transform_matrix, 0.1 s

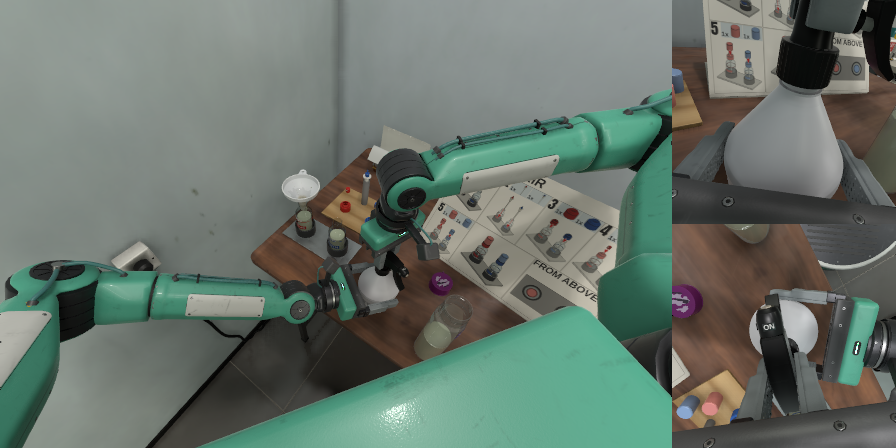R 399 -220 184, -1 1 -100, -26 97 1, 20. L 399 -229 75, 0 -98 -21, -100 0 1, 91. Base. Head -18 49. Camera 129 -26 667, 62 -20 -76, -31 -95 0
right matrix: -0.966 -0.258 -0.006 0.399 -0.258 0.966 0.005 -0.220 0.005 0.007 -1.000 0.184; gripper: 0.020
left matrix: 0.007 -1.000 -0.002 0.399 -0.214 0.000 -0.977 -0.229 0.977 0.008 -0.214 0.075; gripper: 0.091
base: 0.000 0.000 0.000
head: -0.319 0.861

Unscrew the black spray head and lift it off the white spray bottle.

right matrix: -0.738 -0.675 -0.009 0.399 -0.675 0.738 0.003 -0.221 0.005 0.008 -1.000 0.184; gripper: 0.011
left matrix: -0.003 -1.000 -0.001 0.398 -0.215 0.002 -0.977 -0.230 0.977 -0.002 -0.215 0.075; gripper: 0.087
